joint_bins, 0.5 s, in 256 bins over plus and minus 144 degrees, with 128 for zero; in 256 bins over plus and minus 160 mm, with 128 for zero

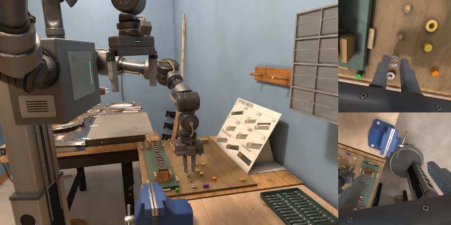R joints 153 39 -125 130 -67 41 -141, 382 -281 1342, 0 0 -100, -70 -72 0, 110. L joints 83 -3 -116 72 -64 1 89, 525 16 946, 0 0 -100, 98 21 0, 20. Torso joints 906. Base. Camera 502 -921 1417, -5 97 -23, 100 4 -4

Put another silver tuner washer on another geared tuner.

128 128 128 128 128 128 128 255 133 143 130 153 126 123 136 0 127 128 128 128
